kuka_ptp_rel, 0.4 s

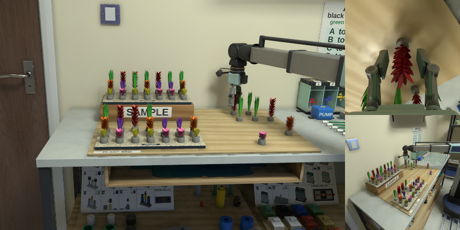R joints 66 91 181 181 0 -91 -21, 388 -749 69, 0 0 -100, -70 -71 0, 48. Torso joints 658. Base. Camera 836 690 445, -11 -95 -29, -99 11 3

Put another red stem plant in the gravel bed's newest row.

PTP_REL {A1 0.00, A2 -0.49, A3 0.0, A4 0.0, A5 0.00, A6 0.49, A7 0.00}
